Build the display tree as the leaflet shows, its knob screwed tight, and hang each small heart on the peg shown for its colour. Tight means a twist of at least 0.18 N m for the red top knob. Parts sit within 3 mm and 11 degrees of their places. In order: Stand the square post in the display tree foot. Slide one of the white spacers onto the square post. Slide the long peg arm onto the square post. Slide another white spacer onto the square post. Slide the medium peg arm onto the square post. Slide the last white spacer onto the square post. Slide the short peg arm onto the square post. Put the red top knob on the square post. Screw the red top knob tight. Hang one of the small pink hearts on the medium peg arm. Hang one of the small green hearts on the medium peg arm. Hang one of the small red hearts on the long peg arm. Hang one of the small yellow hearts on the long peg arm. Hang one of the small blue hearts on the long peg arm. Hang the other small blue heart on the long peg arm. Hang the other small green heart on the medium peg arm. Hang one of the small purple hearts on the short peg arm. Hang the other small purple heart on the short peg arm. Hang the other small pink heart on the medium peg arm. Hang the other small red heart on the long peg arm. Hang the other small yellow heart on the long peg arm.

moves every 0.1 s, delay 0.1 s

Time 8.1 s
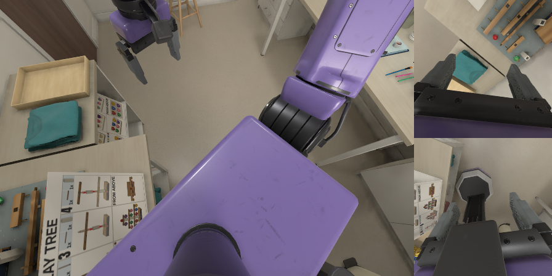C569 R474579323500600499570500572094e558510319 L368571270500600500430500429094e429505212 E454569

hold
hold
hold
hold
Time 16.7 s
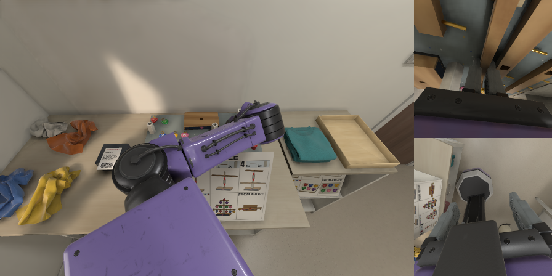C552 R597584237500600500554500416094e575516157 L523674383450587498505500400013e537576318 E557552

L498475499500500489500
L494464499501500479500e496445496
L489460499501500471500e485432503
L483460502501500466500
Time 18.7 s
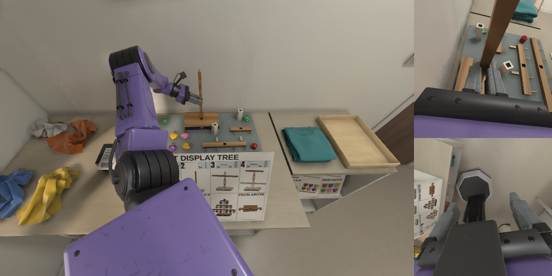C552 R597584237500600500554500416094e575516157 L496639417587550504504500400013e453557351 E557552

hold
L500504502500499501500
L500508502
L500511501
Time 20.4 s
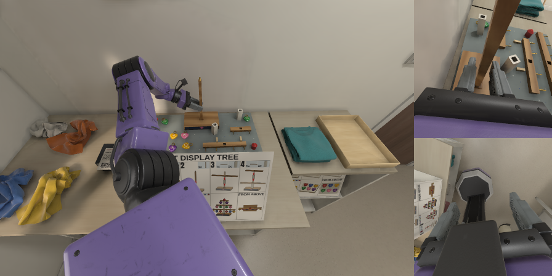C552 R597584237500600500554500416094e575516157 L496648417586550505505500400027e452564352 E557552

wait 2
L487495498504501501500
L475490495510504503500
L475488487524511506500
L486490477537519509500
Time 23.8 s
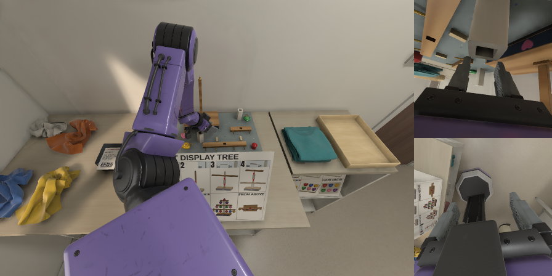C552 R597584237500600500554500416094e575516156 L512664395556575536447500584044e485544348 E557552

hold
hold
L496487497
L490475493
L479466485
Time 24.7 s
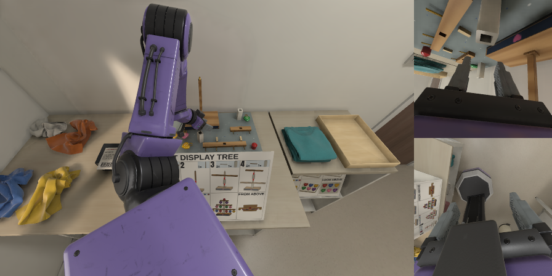C552 R597584237500600500554500416094e575516157 L501652387556575536446500584044e481532341 E557552

L468501475
L480504484
L490503492
hold
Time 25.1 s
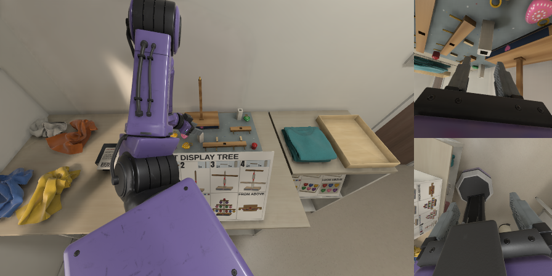C552 R597584237500600500554500416094e575516157 L491652380557574536447500585044e477531341 E557552

hold
hold
hold
L503512503
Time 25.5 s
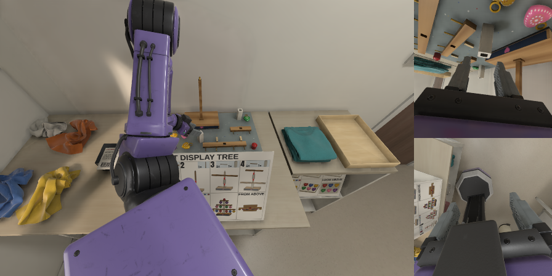C552 R597584237500600500554500416094e575516157 L491652379557574535447500585044e477531341 E557552

L507523505500499501500
L509530506
L509528506
L507523504500499500500
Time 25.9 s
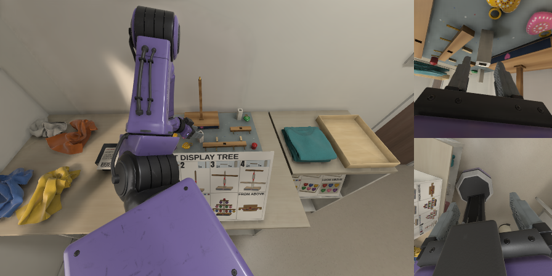C552 R597584236500600500554500416094e575516156 L493660381556575536446500584044e476538346 E557552

L505518503
L503511502
hold
hold
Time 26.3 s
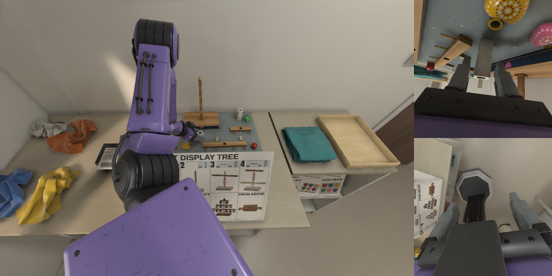C552 R597584237500600500554500416094e575516157 L495665382556574536446500584044e475542348 E557552

hold
L500500499500500500460
L500500499500500500460
L500500500500500500460
L500500500
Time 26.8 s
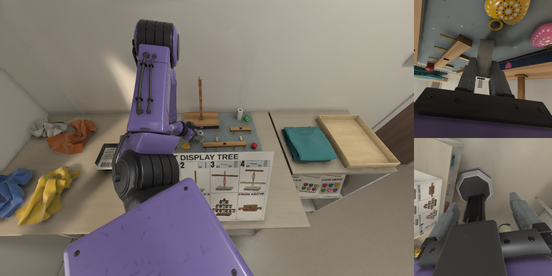C552 R597584237500600500554500416094e575516157 L495665382556574536446500584025e475542348 E557552

hold
hold
L500488500500501500500
L500474501500503500500
L501456505500507501500e517466479
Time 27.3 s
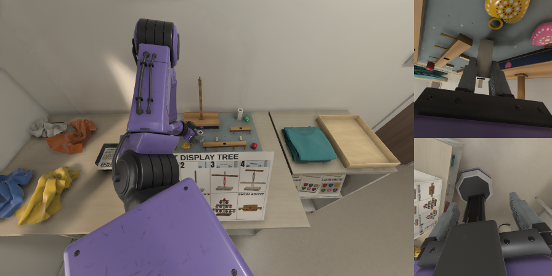C552 R597584236500600500554500416094e575516156 L495662382556574536447500585025e476539346 E557552

L502444508499510501500e520461472
L502436513499512501500e521460468
L502432516499512501500e517463466
L502431519500512500500e513468468
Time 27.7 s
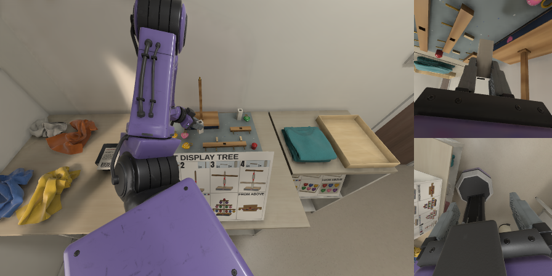C552 R597584237500600500554500416094e575516157 L495642386559576528457500590025e482526337 E557552

L502431521500512500500e509474471
L502432522500513500500e505479476
L502432524499513500500e501484480
L502433526499513500500e496489486
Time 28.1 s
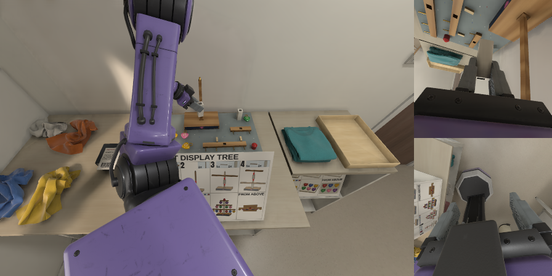C552 R597584237500600500554500416094e575516157 L496620393562576520470500596025e485518328 E557552

L501434527500513499500e491493492
L501437529500513499500e486497499
L500441531500513498500e482502506
L500453531500513498500
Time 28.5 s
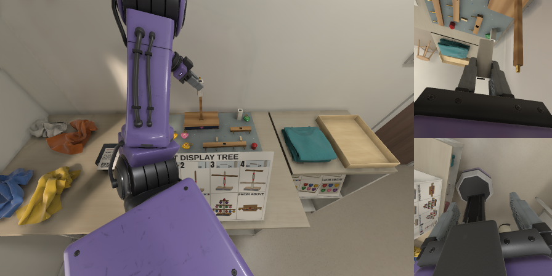C552 R597584237500600500554500416094e575516157 L496598402565575510485500599025e481517326 E557552

L500466530500512498500
L500481521
hold
L500497503
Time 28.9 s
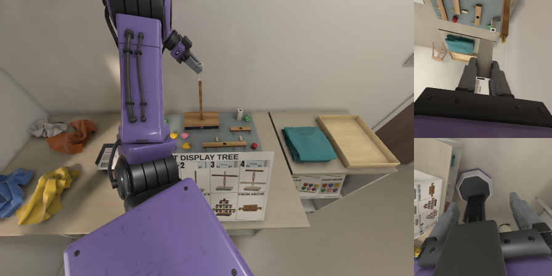C552 R597584236500600500554500416094e575516156 L496589410567575502495501600025e476520331 E557552

L500498500501500500500
hold
hold
L498500511500502498500
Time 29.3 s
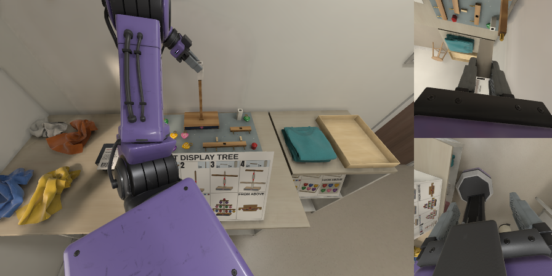C552 R597584237500600500554500416094e575516157 L496589410567575503495500600025e476520331 E557552

L496501520500503496500
L495504523500503495500
L496509518501502496500
L498513510501501497500
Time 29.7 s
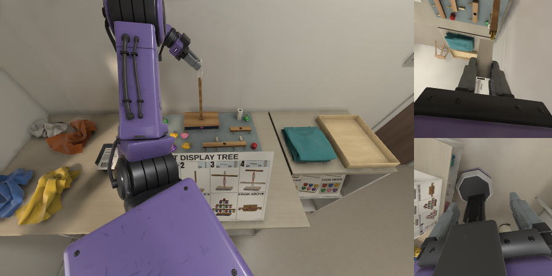C552 R597584236500600500554500416094e575516156 L495590416570572501499500600025e471526337 E557552

L500515503
L501516500
L500516499500500500500
L499512500e504505504
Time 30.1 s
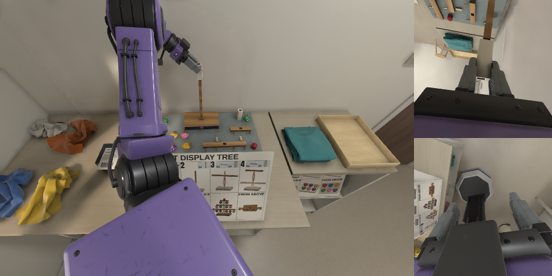C552 R597584237500600500554500416094e575516157 L494595417571571501499500600025e470528339 E557552

L499507500e504503503
hold
hold
hold
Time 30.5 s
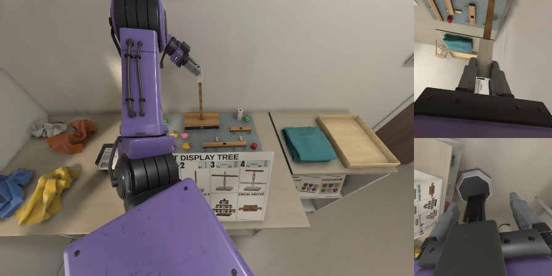C552 R597584236500600500554500416094e575516156 L494597417571571500499500600025e471529340 E557552

hold
L500516500
L500533500
L500552500
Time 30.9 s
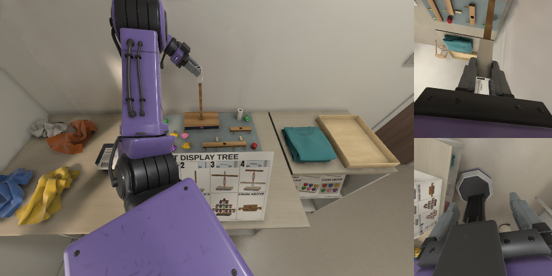C552 R597584237500600500554500416094e575516157 L494601417571571500500500600025e471531341 E557552

L500560501e502525518
L500567500e502530520
L500568501e501534520
L499568500e498536519
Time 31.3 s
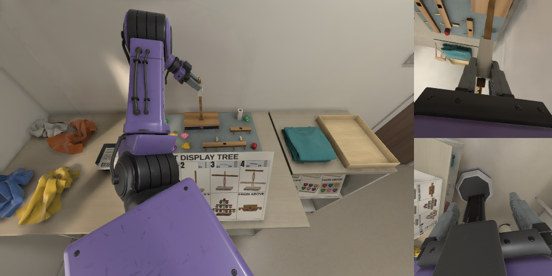C552 R597584237500600500554500416094e575516157 L494622417571571500500500600025e472540347 E557552

L499566500
L499562500
L499557500
L499547500
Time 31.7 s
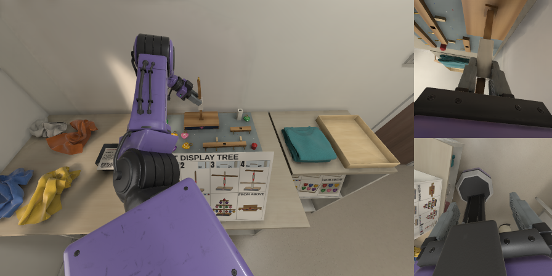C552 R597584237500600500554500416094e575516157 L494644417571570500500500600025e470553353 E557552

L499538500
L500528500
L500521500e502516503
L500513500
